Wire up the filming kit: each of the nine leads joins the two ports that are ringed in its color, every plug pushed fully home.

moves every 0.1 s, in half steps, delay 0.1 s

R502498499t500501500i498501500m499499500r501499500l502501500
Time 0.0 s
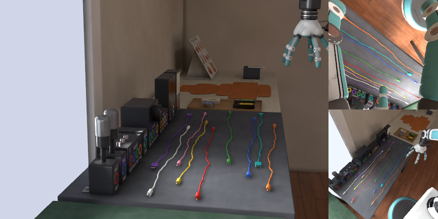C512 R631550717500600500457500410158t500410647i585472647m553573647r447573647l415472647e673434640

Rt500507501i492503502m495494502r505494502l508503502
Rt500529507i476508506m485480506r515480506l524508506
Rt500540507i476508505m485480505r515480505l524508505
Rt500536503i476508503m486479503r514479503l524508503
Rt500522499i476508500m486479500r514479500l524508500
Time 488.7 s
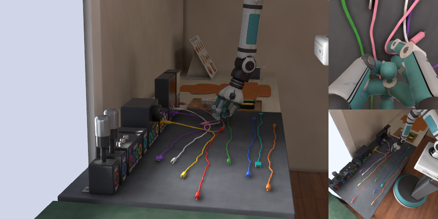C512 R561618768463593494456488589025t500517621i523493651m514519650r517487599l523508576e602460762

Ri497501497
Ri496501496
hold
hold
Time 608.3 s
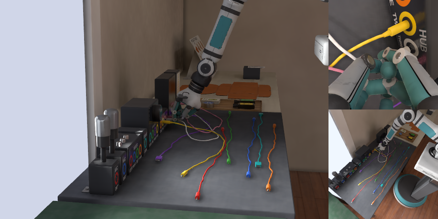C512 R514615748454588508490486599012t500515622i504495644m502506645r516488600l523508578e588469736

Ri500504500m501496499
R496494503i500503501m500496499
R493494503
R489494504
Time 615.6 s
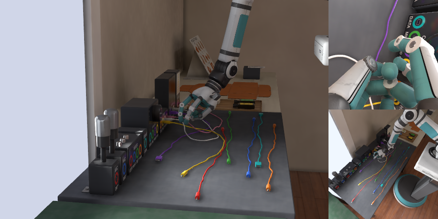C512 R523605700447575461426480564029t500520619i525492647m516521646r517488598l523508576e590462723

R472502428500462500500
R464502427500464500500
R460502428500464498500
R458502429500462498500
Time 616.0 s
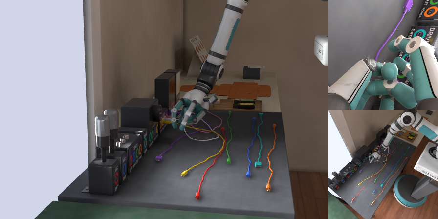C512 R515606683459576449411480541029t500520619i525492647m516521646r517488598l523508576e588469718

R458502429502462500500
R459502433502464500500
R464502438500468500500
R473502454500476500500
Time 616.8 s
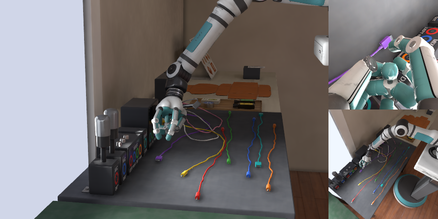C512 R503608661481577439402480505029t500520618i525492647m516521646r517488598l523508576e584485711

R502498502500500500500
hold
hold
Ri510497500m506509501
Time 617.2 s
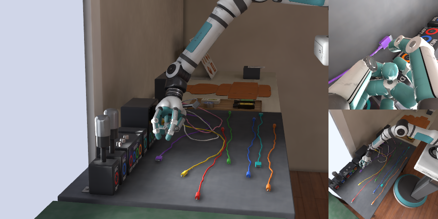C512 R503608661482577439402481505029t500520618i525492647m516521646r517488598l523508575e583485711

hold
hold
Rm502503500
hold
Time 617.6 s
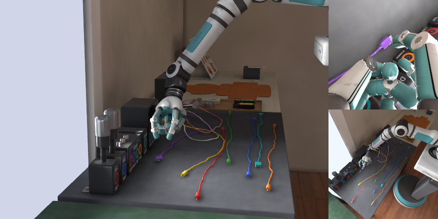C512 R503608661482577439402481505036t500520619i535489647m521529647r518488597l523508575e583485711

hold
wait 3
R497512494502500500500
R491528487506500499500
R489540484508500499500
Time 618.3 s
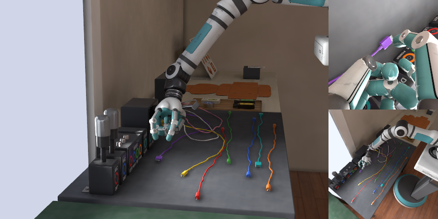C512 R502611660482578440402481505036t500520619i535489647m521530647r518488597l523508575e583488709

R487542486508500499500
R492540491506500499500
R497532494
R500526498
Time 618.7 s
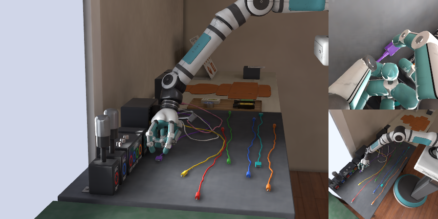C512 R499620657483581443402482504036t500520619i535489647m521530647r518488597l523508575e582498707

R504522499
R512512500500496500500
R520502498498492500500
R522498498496492501500
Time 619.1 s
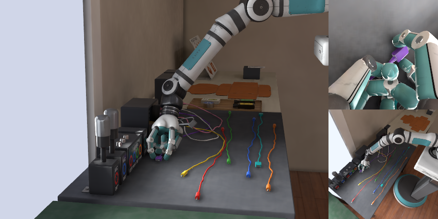C512 R501624657485581443402482501036t500520618i535489647m522530647r518488596l523508575e582501707

R524498497496492501500
R526498497496490501500
R524498497496490501500
R513498502492492501500
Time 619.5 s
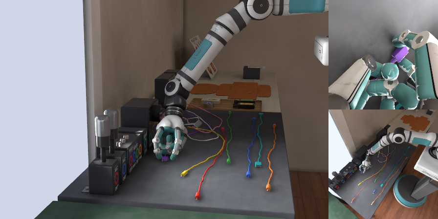C512 R506624656488579439402482495036t500520618i535489647m522530647r518487596l523508574e582500707

R503496504488492502500
R499496506484492503500
R497494507484494503500
hold
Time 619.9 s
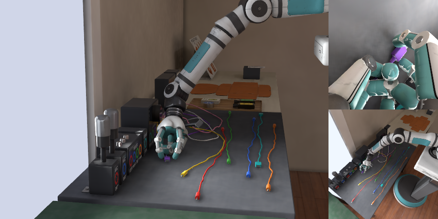C512 R506623657490572431403479492036t500520619i535489647m522530647r518488596l523508574e582504710

hold
hold
hold
Ri494502500m496495500
hold
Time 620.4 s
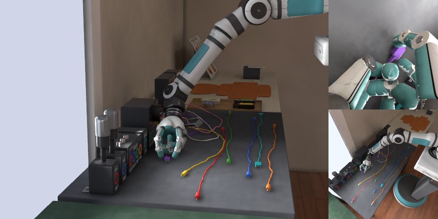C512 R506623657490571431403479492036t500520619i534489647m521529647r518488596l523508574e582504711

hold
hold
hold
hold
hold
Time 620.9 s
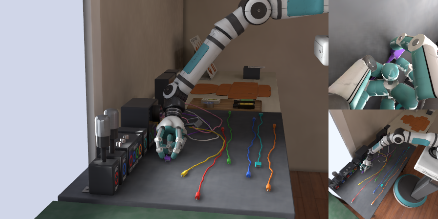C512 R506623657490571431403479492033t500520618i529491647m518525647r518487596l523508574e582504711

hold
hold
R502498500500498500500
R500498498
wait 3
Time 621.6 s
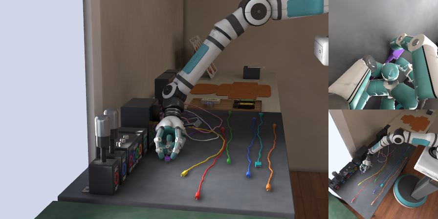C512 R505623656491572431403479491033t500520618i529491647m518525647r518487596l523508574e582505711

Ri492503500m495493500
hold
hold
Ri491503498m495491498
Ri489505496m494488496
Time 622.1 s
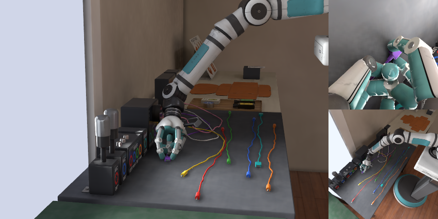C512 R505623656491571431403479491030t500521617i524491648m515522648r518487596l523508574e582505711

Ri486507494m493485494
R504500501500498500500i486509492m493484491
Ri487510491m495484491
R505504503500500500500i489512492m498485492
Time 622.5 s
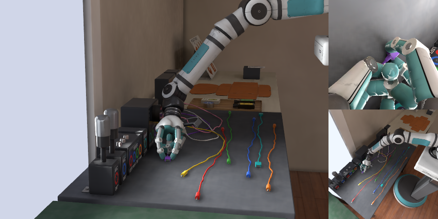C512 R505622656491571430403478490027t500521617i519490646m510519646r518488597l523508574e582505711

R505504503
hold
hold
R513488504502506500500
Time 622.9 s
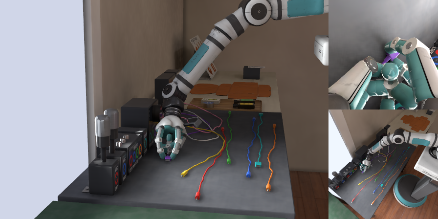C512 R505622656491571430403478490027t500521617i520490646m510519646r518488597l523508574e582505711

R523472506502514500500
R534460510500522500500
R545460514500530500500
R550462517502534500500
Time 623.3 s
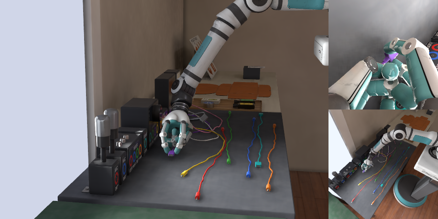C512 R512616658480571433402479506026t500521617i518490645m508518645r518487596l523508574e583488710

R548466519502534500500
R547474524500536500500
R546480526500536500500
R542484527500536500500
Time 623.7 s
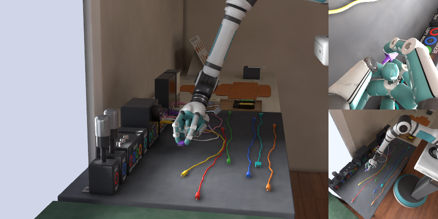C512 R520611662465572440407479528026t500521617i518490645m508518645r518487596l523508574e586476709

R539484525498536500500
R537488525498536500500
R536490528498536500500
R536492528500536502500
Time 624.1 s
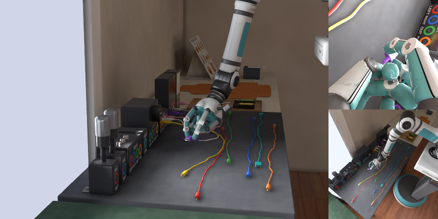C512 R528608668450571450417479552026t500521617i518490645m508518645r518487596l523508574e590467707

R536492528500538502500
R534494528498538502500
R530494529498536502500
R526496532500536502500
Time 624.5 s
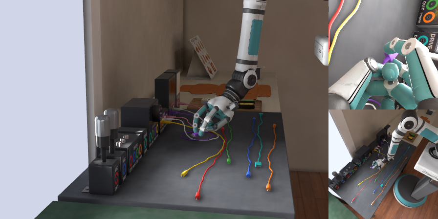C512 R535607675437570467437478575026t500521617i518490645m508518645r518487596l523508574e594463701

R526496532500536502500
R522498532500538502500
R517500534500538502500
R511504537500536502500
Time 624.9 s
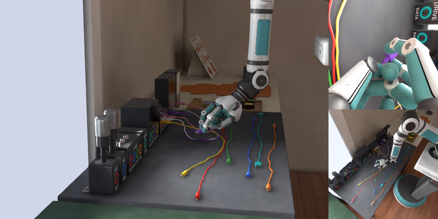C512 R539607682430570486460478589026t500521617i518490645m508518645r518487596l523508574e596462696

R506508542498536502500
R494512546501536504500
R478514545501536504500
R461514540501530504500
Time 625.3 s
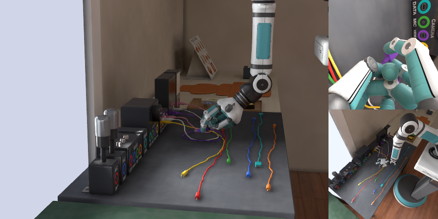C512 R538609691427568503483477596026t500521616i518490645m508518644r518487596l523508574e595464694

R449514534500524502500
R444510525500516502500
R442508517500510502500
R441506511500506502500
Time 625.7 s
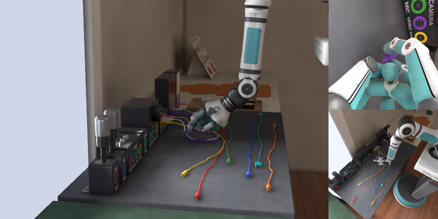C512 R527612698427567514498477597026t500521617i518490645m507518644r518487596l523508574e592470695

R443506509500504500500
R449504508500504500500
R459504508
R476500504
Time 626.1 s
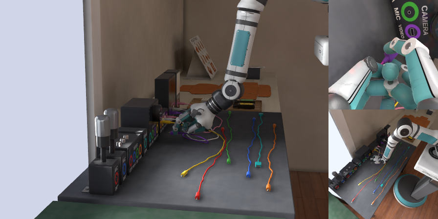C512 R514614699428567517502477597026t500521617i518490645m507518644r518487596l523508574e589475698

hold
hold
hold
R489498504501502504500
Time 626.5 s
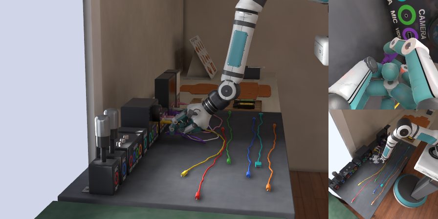C512 R513614700428567517502477597026t500522617i518490645m507518644r518487596l523508574e589475699

R477498506501504506500
R471498508
R473496507501502504500
R481498506
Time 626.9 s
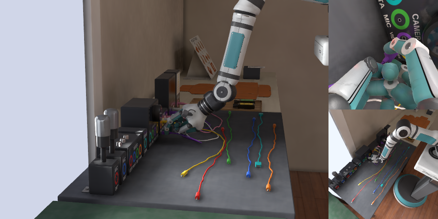C512 R507614701426564519505476597026t500522617i518490645m507518644r518487596l523508574e588478699

R489498504
R493496503
R496496501
R498496500
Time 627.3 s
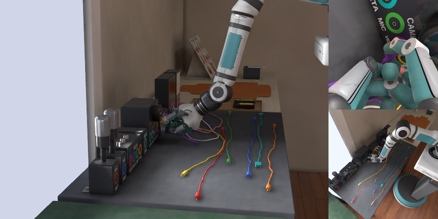C512 R504614701426564520505476597026t500522616i518490645m507518644r518487596l523508574e587479700

R498496498
R498498502
R501500506
R499498504
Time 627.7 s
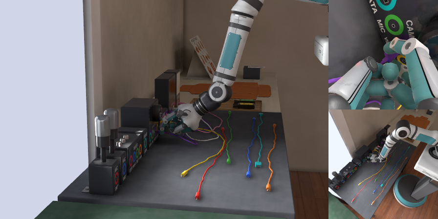C512 R504614701426564520505476597025t500522616i518490645m506517644r518487596l523508574e587479700

hold
R496496501
hold
R498498502
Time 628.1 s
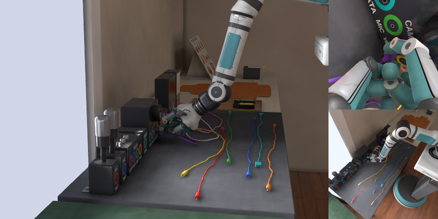C512 R503614701426564520505476597024t500522617i518490645m504516643r518487596l523508574e587480700

hold
hold
hold
hold
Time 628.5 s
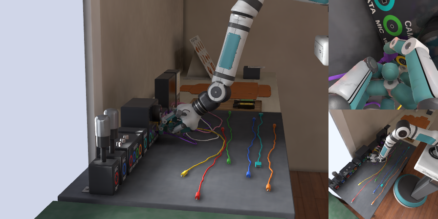C512 R503614701426564520505476597024t500522617i518490645m503515642r518487596l523508574e587480700

hold
hold
hold
R502498502
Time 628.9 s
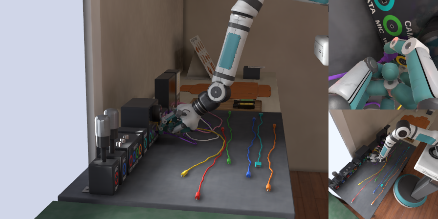C512 R503614701426564520505476597024t500522616i518490646m503515642r518487596l523508574e587480700

R508498500
R516498499502500500500
R522498498506492499500
R524498499508484499500
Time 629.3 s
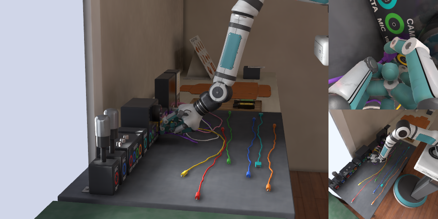C512 R505614701426564520504475597024t500522616i519490646m503515642r518487596l523508574e587479700

R525498501508480499500
R524496499509480496500
R522496500509480496500
R520496500510480498500
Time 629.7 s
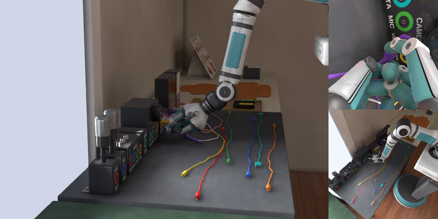C512 R510614700425564513490468594024t500522616i519490646m503515642r518487596l523508574e588477701

R515498501506488499500
hold
hold
hold
hold
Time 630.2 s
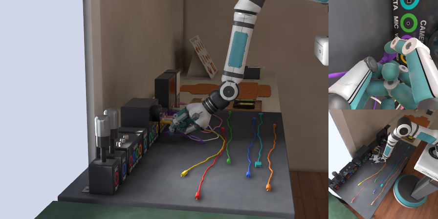C512 R512614700424565510483465592024t500522616i519491646m503515642r518487596l523508574e588476702

hold
R491498506507498505500
R479500508514496510500
R473500509516498511500
R473500509516498509500
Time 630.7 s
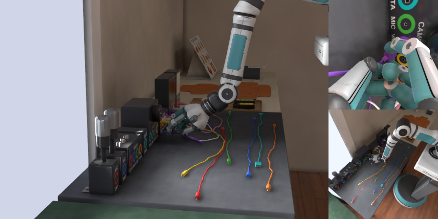C512 R508614702421560514483457589024t500522616i520491646m503515642r518487596l524508574e587479701

R481498508511498506500
R489498506
R493496503
R496496503
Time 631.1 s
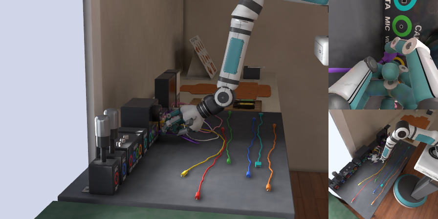C512 R504614703419557516484452586024t500522616i520491646m503515642r518487596l524508574e586482701

R498496500
R498496498
R498498502
R499500506
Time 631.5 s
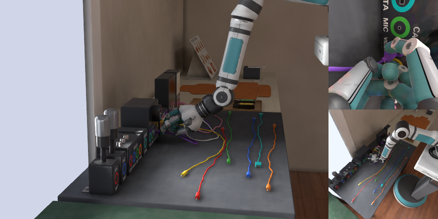C512 R503614702419557516484452586023t500522616i520491646m503515642r518487596l524508574e586482701

R499498504
R498496500
R496496501
R496498503
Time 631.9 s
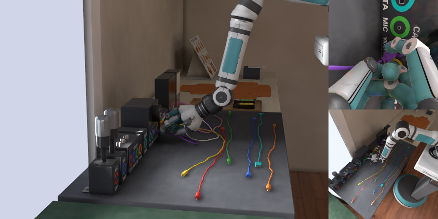C512 R503614703419557516484452586023t500522616i520490646m502514641r518487596l524508574e586482702

hold
hold
hold
hold
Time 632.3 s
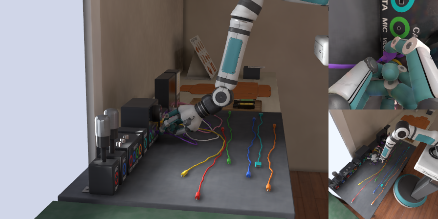C512 R503614703419557516483452586022t500522616i520490646m501512640r518487596l524508574e586482702

hold
hold
R499498504498506500500
R497498507496512501500
R495496507494514501500
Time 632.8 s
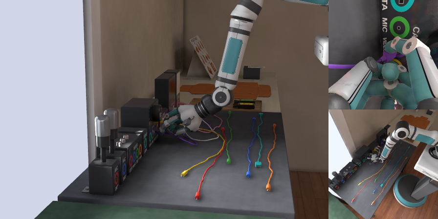C512 R502614703420557517485452587022t500522616i520490646m501512640r518487596l524508574e586482701

R493496507494514501500
R495496505498510500500
hold
R499496504500502500500
